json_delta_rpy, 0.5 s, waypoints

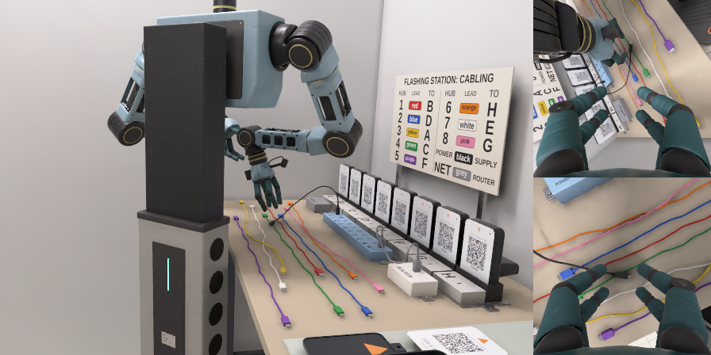R 252 -47 73, 9 -33 -94, -96 -28 0, 39, tips 19 -28 131, 19 27 131, -19 28 131, -19 -27 131. L 332 117 215, 0 -71 -70, 0 70 -71, 39, tips 19 27 131, 19 -28 131, -19 -28 131, -19 28 131. Base. Camera -944 -726 407, 85 50 -18, 51 -86 3

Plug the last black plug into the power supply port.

{"right": {"position": {"x": -5.7, "y": -1.1, "z": 2.9}, "rotation": {"roll": -0.1, "pitch": -0.3, "yaw": -25.2}, "thumb": {"thumb_x": 0.0, "thumb_y": 0.5, "thumb_z": 0.0}, "index": {"index_x": 0.0, "index_y": 0.4, "index_z": -0.1}, "middle": {"middle_x": 0.0, "middle_y": 0.2, "middle_z": 0.1}, "ring": {"ring_x": 0.0, "ring_y": -0.2, "ring_z": 0.1}}, "left": {"position": {"x": 0.0, "y": -0.3, "z": 0.0}, "grip": 0.34, "index": {"index_x": 0.0, "index_y": -0.1, "index_z": 0.0}}, "base": {"forward": 0.1, "left": 0.1, "turn_left": 0.0}}
